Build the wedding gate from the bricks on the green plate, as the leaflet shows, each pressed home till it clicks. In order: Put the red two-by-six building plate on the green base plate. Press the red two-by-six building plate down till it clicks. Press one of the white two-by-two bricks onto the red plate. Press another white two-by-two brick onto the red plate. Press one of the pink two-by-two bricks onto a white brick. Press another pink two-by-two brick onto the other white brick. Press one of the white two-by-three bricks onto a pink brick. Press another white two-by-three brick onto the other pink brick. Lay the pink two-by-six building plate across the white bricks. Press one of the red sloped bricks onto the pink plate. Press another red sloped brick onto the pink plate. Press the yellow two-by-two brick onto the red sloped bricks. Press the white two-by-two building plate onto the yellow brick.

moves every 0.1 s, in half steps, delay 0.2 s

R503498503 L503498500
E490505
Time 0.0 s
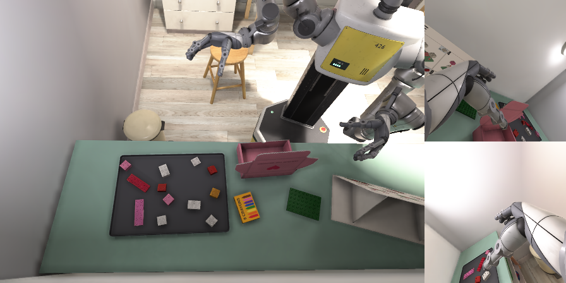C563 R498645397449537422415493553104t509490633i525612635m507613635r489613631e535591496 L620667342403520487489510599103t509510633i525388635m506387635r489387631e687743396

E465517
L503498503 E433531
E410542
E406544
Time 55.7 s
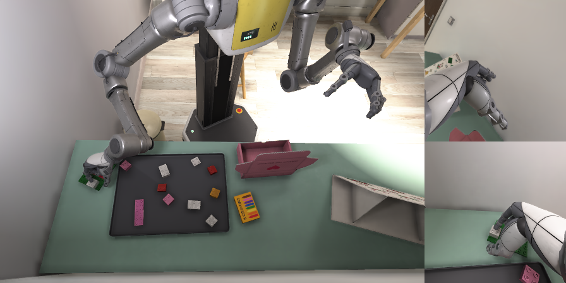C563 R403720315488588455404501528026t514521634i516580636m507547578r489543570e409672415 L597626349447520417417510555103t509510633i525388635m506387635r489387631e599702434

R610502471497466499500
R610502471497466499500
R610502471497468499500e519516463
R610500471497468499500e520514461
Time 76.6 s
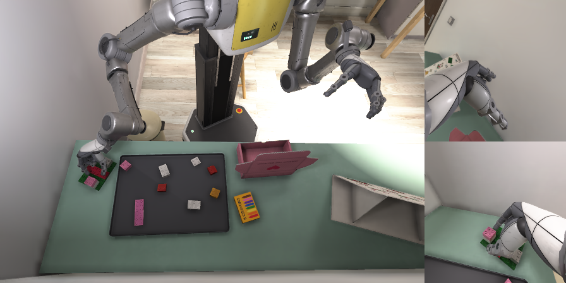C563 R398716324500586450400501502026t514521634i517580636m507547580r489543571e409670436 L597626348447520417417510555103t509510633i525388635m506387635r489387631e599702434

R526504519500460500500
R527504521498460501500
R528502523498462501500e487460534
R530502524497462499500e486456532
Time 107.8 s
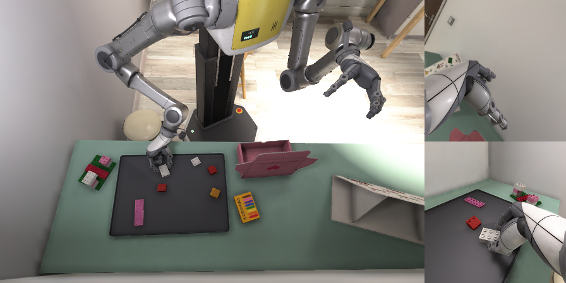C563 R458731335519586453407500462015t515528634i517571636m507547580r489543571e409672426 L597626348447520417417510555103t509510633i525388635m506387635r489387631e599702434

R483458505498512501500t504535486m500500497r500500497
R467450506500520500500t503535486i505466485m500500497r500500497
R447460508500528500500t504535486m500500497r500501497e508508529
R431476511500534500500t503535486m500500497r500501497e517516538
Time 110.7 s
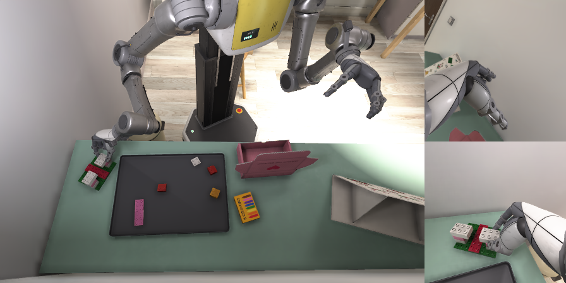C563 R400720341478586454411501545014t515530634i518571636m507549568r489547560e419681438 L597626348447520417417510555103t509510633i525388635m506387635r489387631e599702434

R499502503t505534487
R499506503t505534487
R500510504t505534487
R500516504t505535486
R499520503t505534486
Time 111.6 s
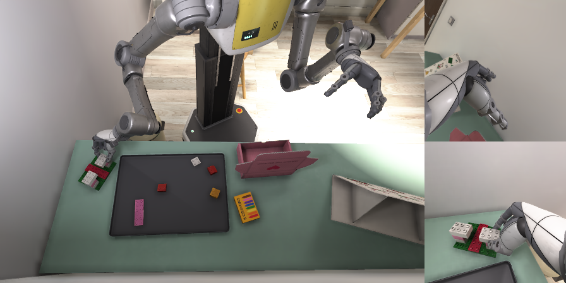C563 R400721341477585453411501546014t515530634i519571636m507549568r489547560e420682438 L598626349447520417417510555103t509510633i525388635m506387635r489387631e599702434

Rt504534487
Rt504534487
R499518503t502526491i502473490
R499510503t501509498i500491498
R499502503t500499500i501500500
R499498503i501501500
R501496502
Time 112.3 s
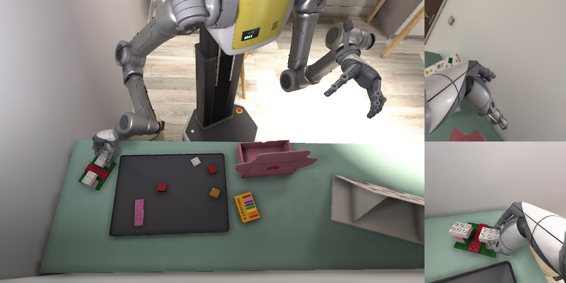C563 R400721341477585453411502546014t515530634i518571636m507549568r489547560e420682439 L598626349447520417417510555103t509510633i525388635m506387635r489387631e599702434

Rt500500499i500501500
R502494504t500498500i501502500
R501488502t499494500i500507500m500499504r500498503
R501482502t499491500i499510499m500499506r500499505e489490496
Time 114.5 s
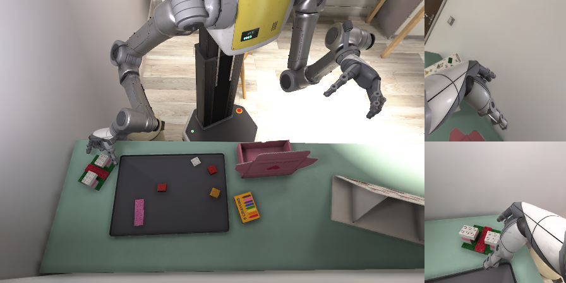C563 R401713338480585452409502541072t509491633i516611635m507547580r489543571e417679437 L597626348447520417417510555103t509510633i525388635m506387635r489387631e599702434

R512498488501494502500t501508501i500495501
R524498474501490502500t502511501i500491501e494500476
R535500460500486500500t502511500i500490500e495502465
R546504445500482500500t502511499i500490500e499506452
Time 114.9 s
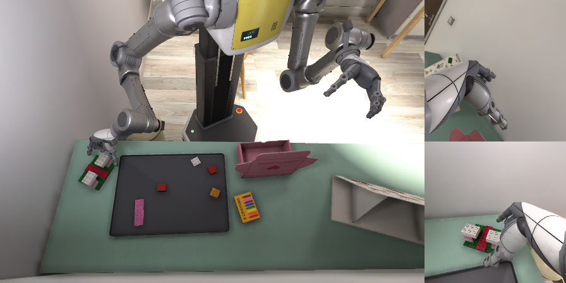C563 R402713336481586452408501539065t510496634i516607636m507547580r489543571e417680436 L597626349447520417417510555103t509510633i525388635m506387635r489387631e599702434

R552508435502478499500t502511495i500490497e501510443
R557510431502476499500t503510492i500490493e504510439
R559514430500476500500t503510489i500490490e506510440
R559518430500474500500t501503495i500491490e509508441
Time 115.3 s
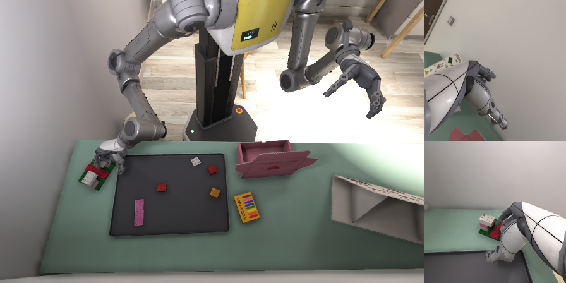C563 R412715324487586451404501527043t512511631i517593634m507547580r489543571e417681426 L597626348447520417417510555103t509510633i525388635m506387635r489387631e599702434

R559520430500474500500t501503496i500496495e511508441
R559520430501476502500i500497498e513508440
R558516428500478500500e516508438
R555514432500478500500t500501501i499500500e518508442
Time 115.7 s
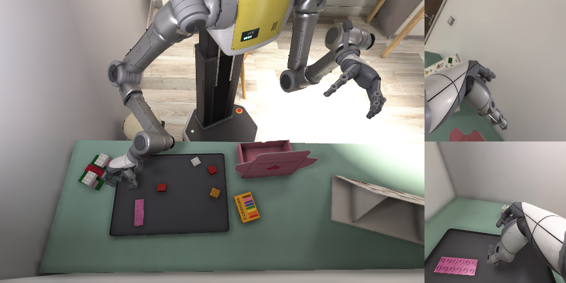C563 R424719309495586450400500509031t514518623i517582624m507547580r489543571e419683414 L597626348447520417417510555103t509510633i525388635m506387635r489387631e599702434

R550514441500480500500t500504502i501494498m500500499r500500499e516506447
R541514454500486500500t500501500i500500499m499500500r501500500e516506458
R532514464498490501500i500501500m499500500r501500500e514504468
R521514478498492501500m500500501r500500501e512504482
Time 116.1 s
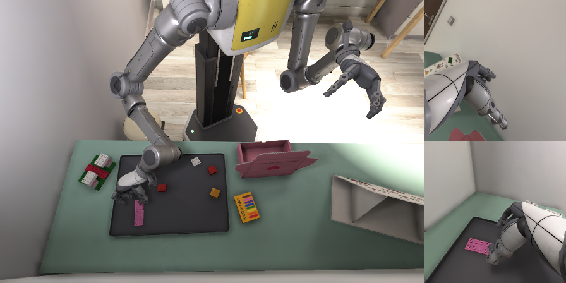C563 R435723295501587450400499495027t515520624i517579623m507547580r489543571e422684402 L597626348447520417417510555103t509510633i525388635m506387635r489387631e599702434

R511512491m501500500r499500500e508504492
R504506500
R501500502499500498500
hold
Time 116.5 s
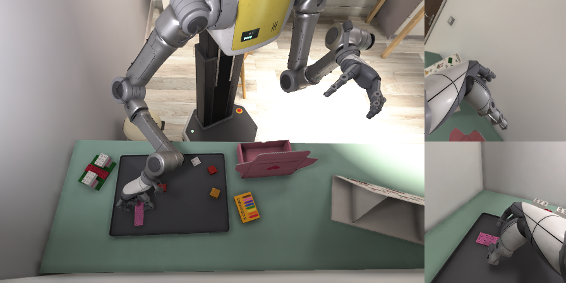C563 R439726291503587450400498491029t515519622i517582623m507547580r489543571e424685397 L597626348447520417417510555103t509510633i525388635m506387635r489387631e599702434

hold
R499512503t500502500i500498500
R498526501t501505500i501495500
R498530501
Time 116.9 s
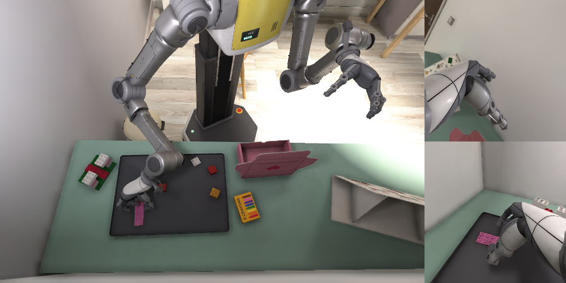C563 R439727291504587450400499491029t515519622i517582623m507547580r489543571e425685398 L597626348447520417417510555103t509510633i525388635m506387635r489387631e599702434

R501526502t501504500i501495500
R502518504t500504500i500495500
R502508504t501504500i500495500
R501502502t501504500i501495500
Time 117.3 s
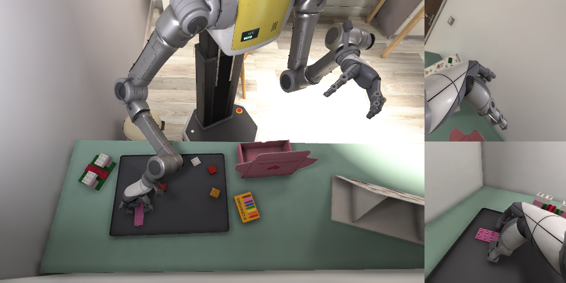C563 R439733291504587450400499491021t515524622i518576623m507547580r489543571e426687398 L597626348447520417417510555103t509510633i525388635m506387635r489387631e599702434

Rt501505500i501495500
Rt501505500i501495500
Rt500502499i500499499
R501496502t500504499i500496498m500500498r500500498
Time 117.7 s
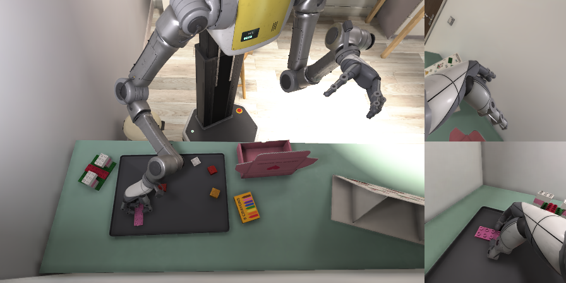C563 R439734291504587450400499491013t516529623i518570624m507547580r489543571e427688398 L597626348447520417417510555103t509510633i525388635m506387635r489387631e599702434

R499490503m500500497r500500497
R499482503t501506499i501494499m500500496r500500497e491492495
R494470507500502500500t500507498i501493498m500500497r500500497
R489458514500504500500t500507498m500500497r500500497
R475454527498508501500t500507498i501492497m500500497r500500497
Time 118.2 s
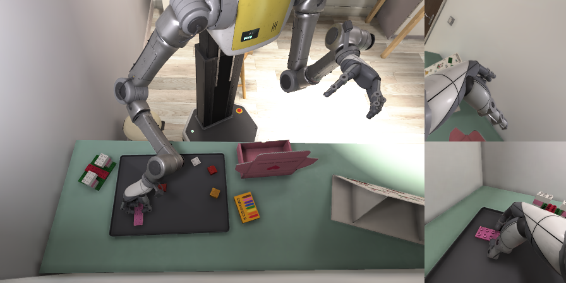C563 R439732291504587450400499491013t516529622i518570623m507547577r489543569e426687398 L597626348447520418417510555103t509510633i525388635m506387635r489387631e599702434

R461456539498512501500t500507498m500500497r500501497e477486528
R441466554497516499500t501509498i502491497m500500497r500501497e472484545
R428474565496520500500t501511497i502489496m500500497r500501497e470484557
R422480571496522500500t501512497i502488495m500500497r500501497e474484564
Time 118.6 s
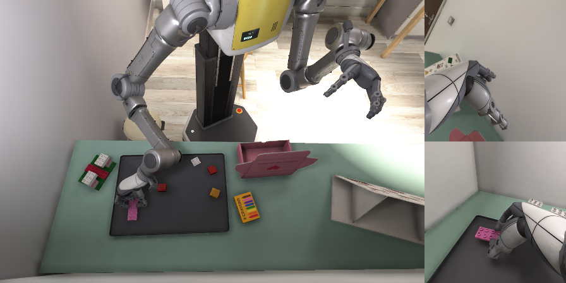C563 R434724295501586449400499496013t516530622i518570624m507547573r489544565e422685402 L597626348447520418417510555103t509510633i525388635m506387635r489387631e599702434

R420480572498522501500t501513496i502487494m500500497e478484564
R420474572500524500500t501514496i502486494m500501498r500501499e482482558
R423470569500526500500t501515495e483484551
R427468567503528501500t501515495i502485493r500501500e487486541
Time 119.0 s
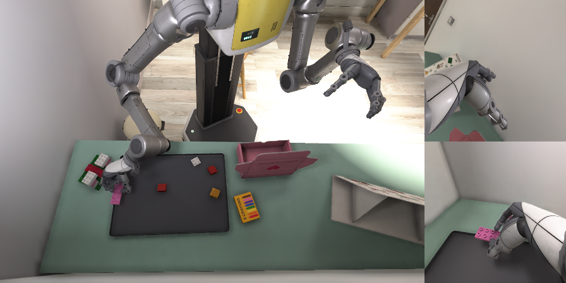C563 R418720309494585448401500511013t516530623i518570624m507547570r489545561e417681415 L597626349447520418417510555103t509510633i525388635m506387635r489387631e599702434

R430470564504530500500t501516495i502484493e490488533
R439480555504528500500t501516495i503484493m500501499r500501499e495492524
R451494543504522498500t501516495
R471508528502514499500t501516495
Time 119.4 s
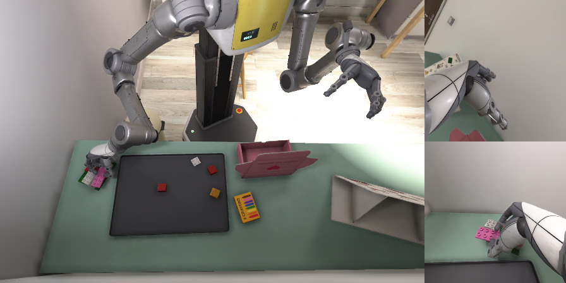C563 R402714323485586451404500529013t516530623i518570624m507548569r489546561e414678425 L597626348447520417417510555103t509510633i525388635m506387635r489387631e599702434

R487514515501508502500t501512497i502488495
R496510506501504502500t500508498i500492497
Rt500508498
Rt501508498
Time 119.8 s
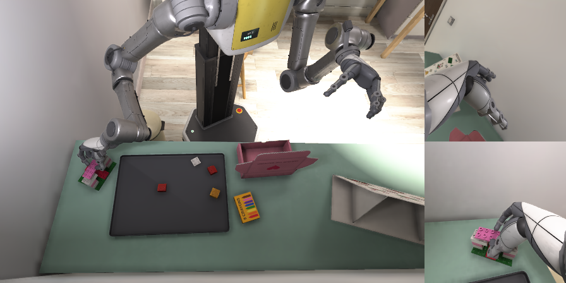C563 R395715329480587454408500540014t516530623i519570624m507549568r489547560e414678428 L597626348447520417417510555103t509510633i525388635m506387635r489387631e599702434

R501498502t500508498
hold
R501502502498502501500
R501508502496502500500
R501510502
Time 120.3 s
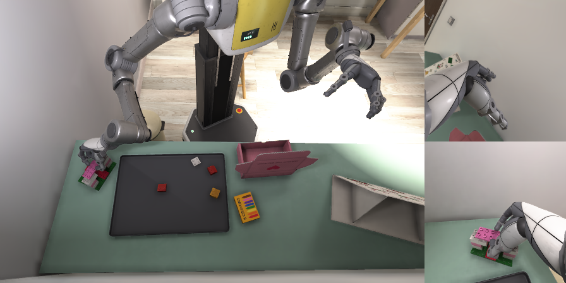C563 R394715329480587455409500540014t516530623i518570624m507549568r489547560e415678428 L597626348447520417417510555103t509510633i525388635m506387635r489387631e599702434

R502510504
hold
hold
R501496502t501510497i502490496
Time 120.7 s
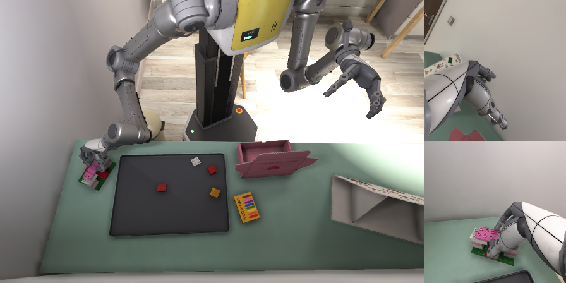C563 R394718329479586453409501541014t516530623i518570624m507549568r489547560e416679428 L597626348447520417417510555103t509510633i525388635m506387635r489387631e599702434

R501492502t501512496i502488495
Rt501510497i502490496
R502496504t500508498i501492497
R502502504500498500500t500508498
